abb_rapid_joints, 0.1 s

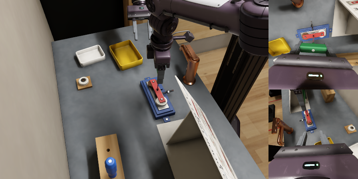R joints 27 50 -47 115 -53 -6 -136, 405 -25 168, 12 74 -66, 99 -16 0, 45. L joints 91 44 -107 115 -75 -7 149, 399 164 157, 0 0 -100, 20 98 0, 76. Torso joints 882. Base. Camera 612 704 774, -14 -61 -78, -97 24 -2
T_ROB_R: MoveAbsJ [26.6,49.8,-47.4,115.0,-53.1,-6.4,-136.0], vmax, fine, tool0;
T_ROB_R: g_MoveTo 44.5;
T_ROB_L: MoveAbsJ [90.8,44.2,-107.3,115.3,-74.6,-7.0,148.7], vmax, fine, tool0;
T_ROB_L: g_MoveTo 75.5;
Set_torso [881.8];
Set_base [0.0,0.0,0.0];

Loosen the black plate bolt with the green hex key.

T_ROB_R: MoveAbsJ [26.6,49.8,-47.4,115.1,-53.0,-6.4,-136.0], vmax, fine, tool0;
T_ROB_L: MoveAbsJ [89.7,45.1,-105.7,115.4,-75.4,-7.1,159.2], vmax, fine, tool0;
T_ROB_L: g_MoveTo 65.9;
Set_base [0.0,-0.2,0.0];
